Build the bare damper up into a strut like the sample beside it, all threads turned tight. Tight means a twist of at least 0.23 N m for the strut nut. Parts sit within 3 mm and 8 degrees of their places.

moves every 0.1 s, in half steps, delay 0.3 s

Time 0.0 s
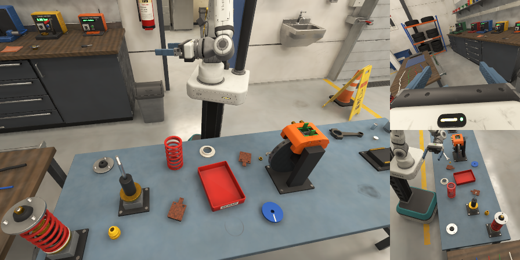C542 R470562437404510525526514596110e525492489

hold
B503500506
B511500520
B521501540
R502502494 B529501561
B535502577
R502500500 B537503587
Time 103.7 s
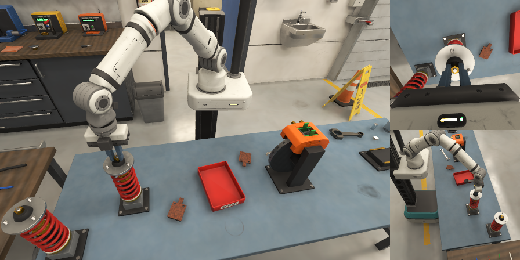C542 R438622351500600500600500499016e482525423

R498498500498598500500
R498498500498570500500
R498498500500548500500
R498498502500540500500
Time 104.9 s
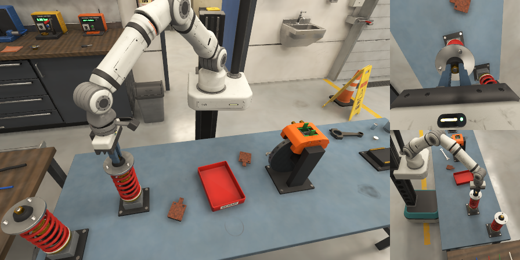C542 R438622350500600500495500400016e482525423

R498496502500616500500
R498496502500616500500
R498496502500592500500
R500496502500548500500
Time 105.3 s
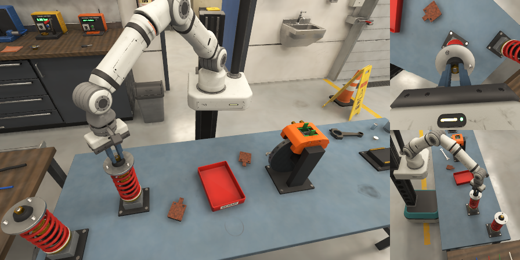C542 R438622350500600500425500434016e482525423

hold
hold
R500496502500500500511
hold
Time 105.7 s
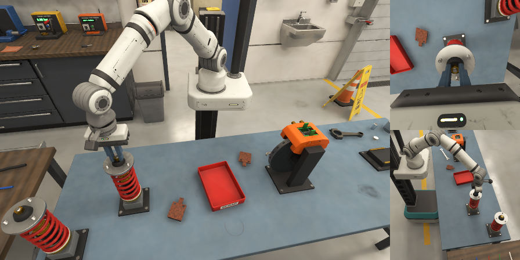C542 R438622350500600500401500490016e482525422

hold
hold
R500502500500492500500
R500500500500456500500
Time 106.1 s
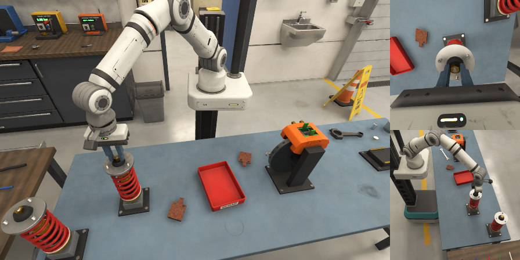C542 R438621350500600500400500490026e482525423

R500500502500414500500
R500500500500390500500
R500500500500384500500
R500500500500384500500
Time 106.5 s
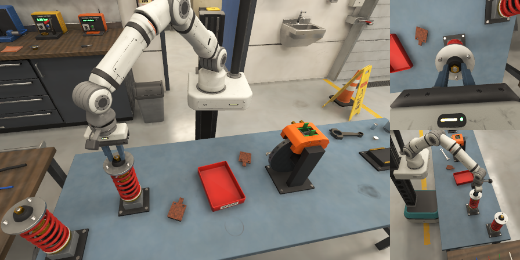C542 R438622351500600500402500479027e482525423

R500500500500384502500
R500500500500386502500
R500498500500386500500
R500498502500384500500
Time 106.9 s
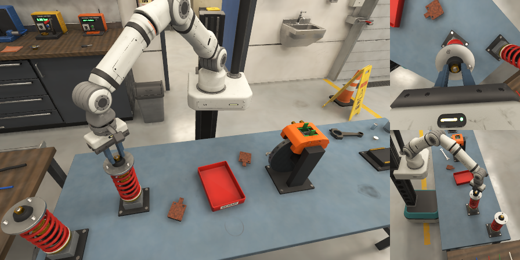C542 R438622350500600500446500416027e482525423

R500500502500384500500
R500500500500384500500
R500500500502386500500
R500500500500384502500
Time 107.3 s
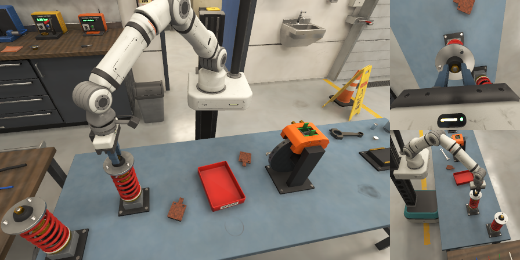C542 R438622350500600500523500403027e482525423

R500500500500384502500
R500498500500384500500
R500500500502386500500
R500500500500386500500
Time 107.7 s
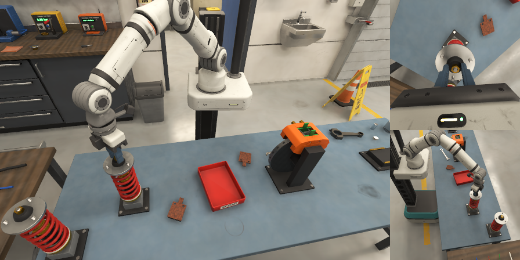C542 R438622350500600500586500449027e482525423

R500498502500384500500
R500498502500384500500
R500500500500384502500
R500500500500384502500
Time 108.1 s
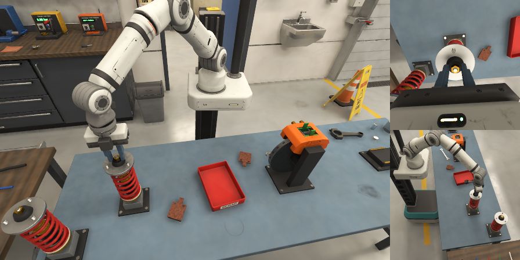C542 R438622350500600500596500526027e482525423

R500498500500384500500
R500500500500386500500
R500500500500386500500
R500500500500384502500
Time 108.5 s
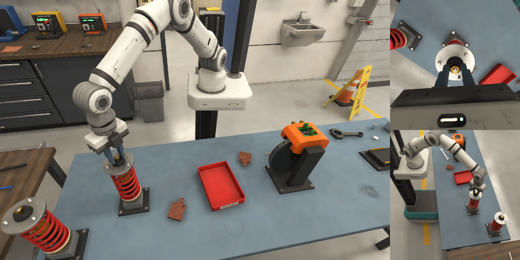C542 R438622351500600500547500588027e482525423

R500498500500392500500
R500500500500430500500
R500500500500470500500
hold
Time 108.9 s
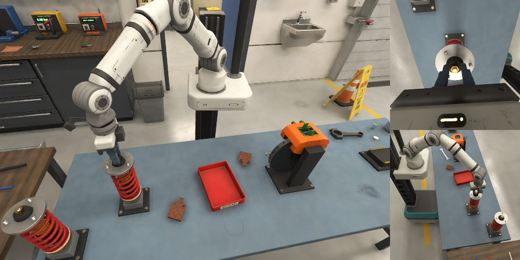C542 R438622350500600500469500595027e482525423

hold
hold
R500500500500502500473
hold
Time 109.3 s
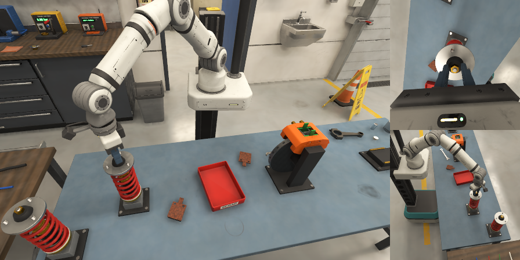C542 R438622350500600500441500581027e482525423

hold
hold
hold
hold
R500500502500524500500
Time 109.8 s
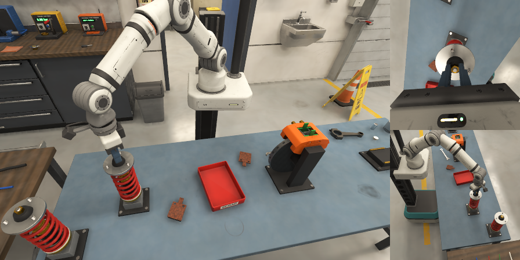C542 R438622350500600500442500581016e482525423

R500500502500566500500
R500500502500600500500
R500500502500614500500
R500500502500616500500
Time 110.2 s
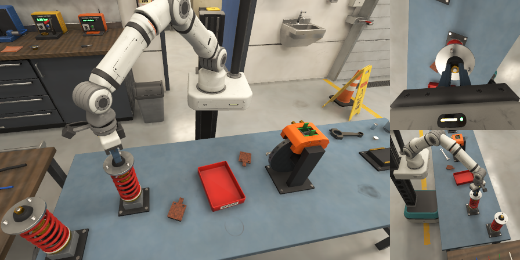C542 R438622350500600500451500587016e482525423

R500500502500616500500
R500500502498614500500
R500498502498614500500
R500498502500616500500
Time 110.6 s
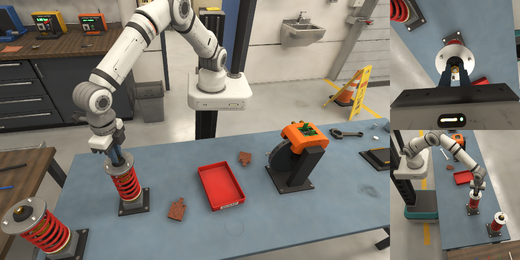C542 R438622350500600500527500596016e482525423

R500498502500616498500
R500498502500616498500
R500498502500616500500
R500498502500616500500
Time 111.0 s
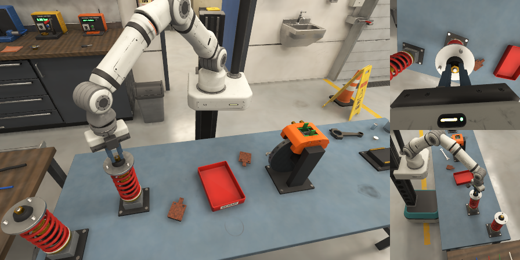C542 R438622350500600500588500548016e482525423

R500498502500614500500
R500498502500614500500
R500498502498616500500
R500498502498616500500
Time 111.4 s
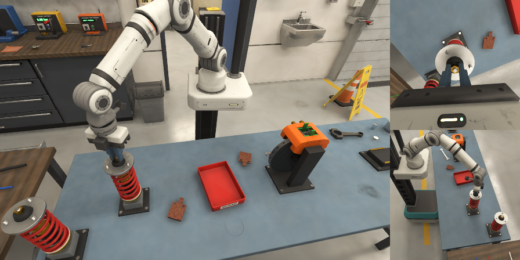C542 R438622350500600500595500469016e482525423

R500498502500616498500
R500498502500616498500
R500498502500616500500
R500498502500478500500
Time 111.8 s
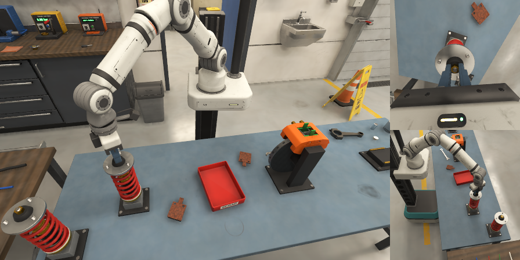C542 R438622350499600500544500410016e482525423

hold
hold
hold
hold
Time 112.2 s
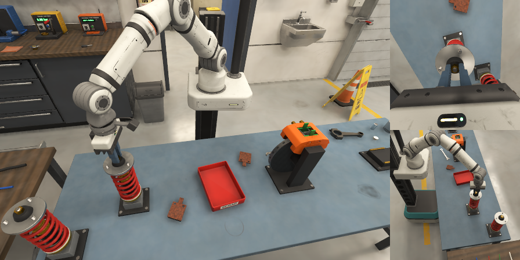C542 R438622350500600500515500401016e482525423

R500500502500502500500
R500500502500506500500
R500500502500508500500
R500500502500508500500
hold
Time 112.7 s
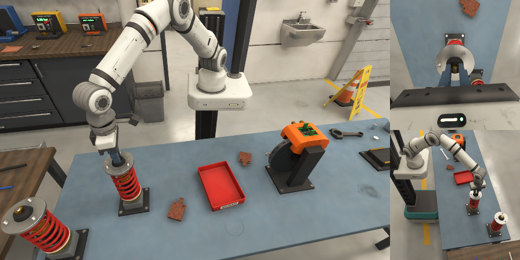C542 R438622350500600500525500403016e482525423

hold
hold
R500500502500504500500
R500500502500506500500
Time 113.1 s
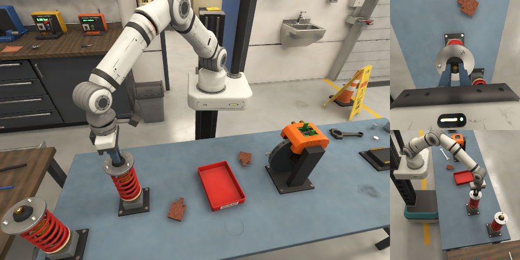C542 R438622350500600500522500402016e482525423

hold
hold
hold
R500500502500502500524
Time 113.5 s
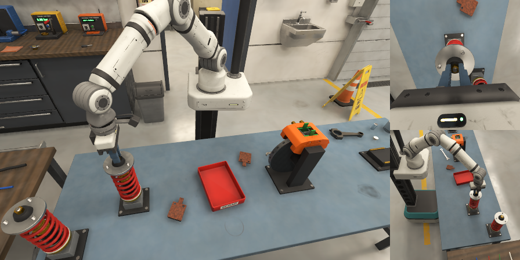C542 R438622350500600500520500402016e482525423

hold
hold
hold
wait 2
R500494500
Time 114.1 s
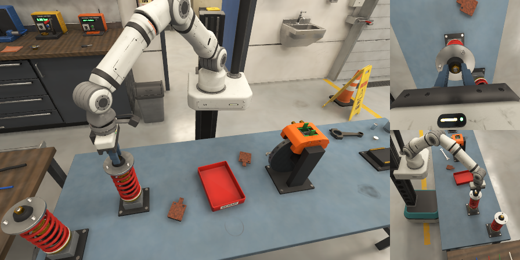C542 R438622351500600500519500402032e482525423

R500488500
R500476500
R502464502
R508452512500500500540
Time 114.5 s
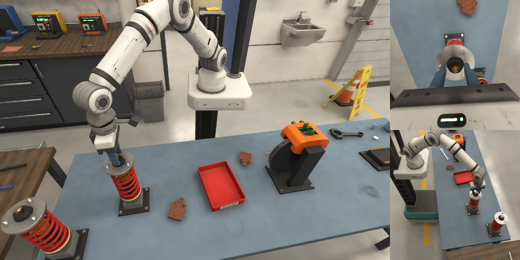C542 R438621351500600500519500402040e482525423

R518446526500500500540
R529446546500500500540
R541450565500500500540
R547460573502500500540
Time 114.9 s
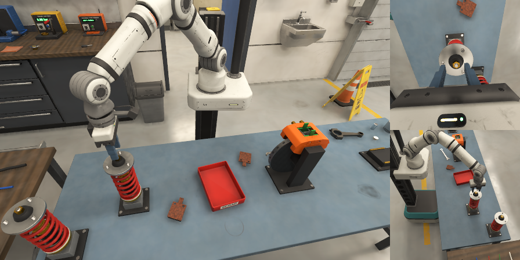C542 R439614352500600500519500402046e484522425

R549470575502500500540
R541482563502500500532
R531490548
R520498530
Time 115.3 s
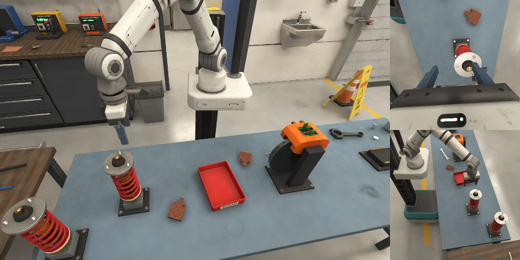C542 R447605365500600500519500402082e491510436

hold
R502500502
hold
hold
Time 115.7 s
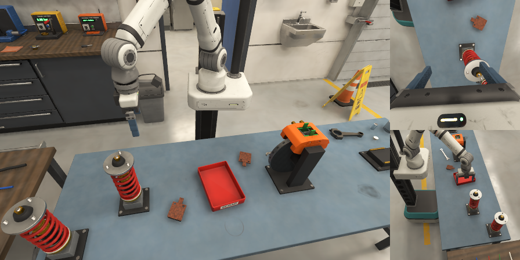C542 R453603374500600500519500402109e496504444

hold
hold
hold
hold
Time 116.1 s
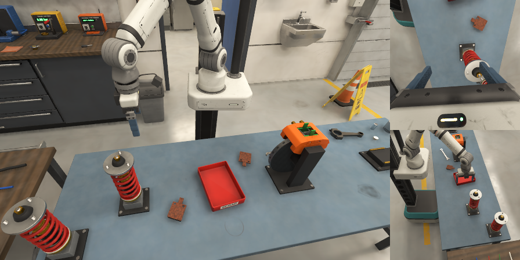C542 R453603374500600500519500402109e496503444

hold
hold
hold
hold
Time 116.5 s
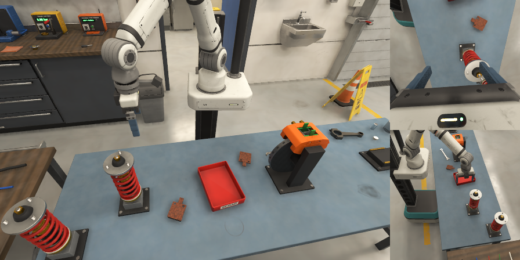C542 R453603374500600501519501402109e496504444

done
